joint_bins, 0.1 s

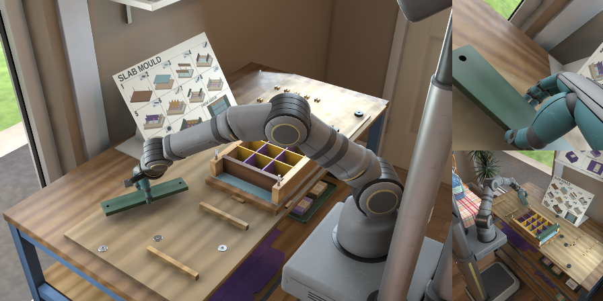R joints -38 43 -16 79 -30 40 75, 591 189 55, 0 0 -100, 90 -44 0, 44, tips 13 10 104, 18 66 105, 3 66 105. Torso joints 541. Base. Camera -187 883 879, 49 -67 -56, -81 -59 -1

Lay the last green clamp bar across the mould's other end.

122 117 121 141 127 137 142 91 128 128 128 128 128 128 128 128 128 128 128 128 128
